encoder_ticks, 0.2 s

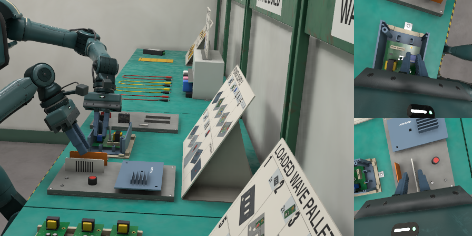R joints 20 47 -24 131 -145 95 43, 437 -251 80, 52 0 -85, 0 -100 0, 25. L joints 78 26 -92 96 -91 58 -22, 444 -26 48, -1 -47 -88, -100 0 1, 14. Torso joints 334. Base. Camera 674 -1444 508, 0 96 -27, 100 2 5
2276,2579,1780,3540,401,3132,2541,25,2931,2344,1004,3146,1009,2708,1795,14,334,0,0,2048

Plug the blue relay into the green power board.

2275,2579,1780,3540,401,3131,2541,25,2927,2347,1003,3149,1003,2701,1795,29,334,0,0,2048
